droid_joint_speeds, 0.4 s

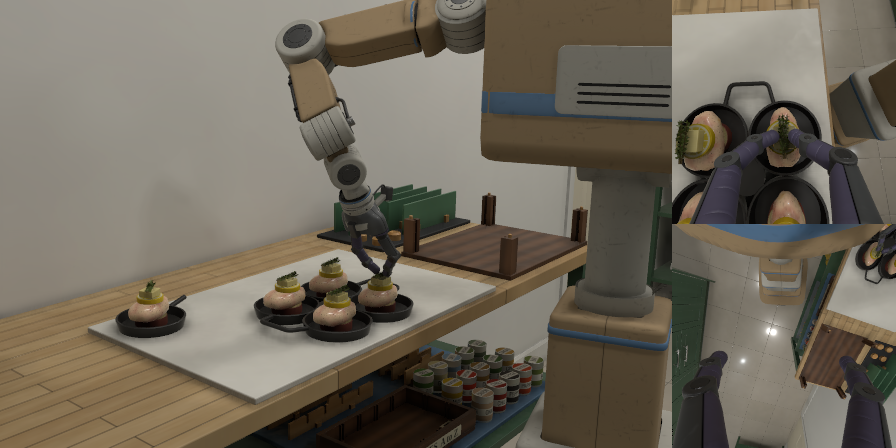R joints 158 -16 -116 78 -47 73 108, 282 29 536, 0 0 -100, 0 100 0, 126, tips 0 -74 146, 0 74 147. L joints -43 80 -89 118 68 -8 131, -9 421 99, 44 -12 -89, -26 -96 0, 10, tips 0 13 146, 0 -13 146. Torso joints 704. Base. Camera -1359 -126 544, 88 42 -24, 43 -90 0

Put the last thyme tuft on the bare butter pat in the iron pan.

[0.00, 0.00, 0.00, 0.00, 0.00, 0.00, 0.00, 0.00, 0.000, 0.000, 0.000, 0.000, 0.000, 0.000, 0.00, 0.00, 0.00, 0.00, 0.00, 0.00, 0.00, 0.94, 0.000, 0.006, 0.001, 0.000, -0.011, 0.005, 0.000, 0.000, 0.000, 0.000]
